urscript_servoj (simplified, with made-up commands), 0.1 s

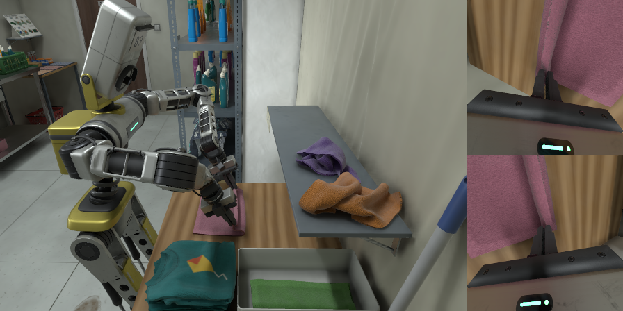R joints 99 27 -127 118 -131 55 17, 429 -80 880, 44 11 -89, 90 1 44, 3. L joints 88 44 -116 121 -134 64 2, 427 145 880, 43 -5 -90, -90 0 -43, 5. Torso joints 443. Base. Camera 462 -931 1559, -3 89 -45, 100 3 -1
right: servoj([1.7241, 0.4743, -2.2226, 2.0534, -2.2946, 0.9540, 0.3013])
right: rq_move(249)
left: servoj([1.5358, 0.7613, -2.0165, 2.1180, -2.3410, 1.1106, 0.0401])
left: rq_move(244)
set_torso([0.443])
set_base([0.000, 0.000, 0.0000])

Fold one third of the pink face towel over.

right: servoj([1.6830, 0.4673, -2.2252, 2.0891, -2.4077, 1.0129, 0.3897])
right: rq_move(254)
left: servoj([1.4997, 0.7781, -2.0312, 2.1605, -2.4527, 1.1238, 0.1022])
left: rq_move(239)
set_base([0.000, 0.000, 0.0002])
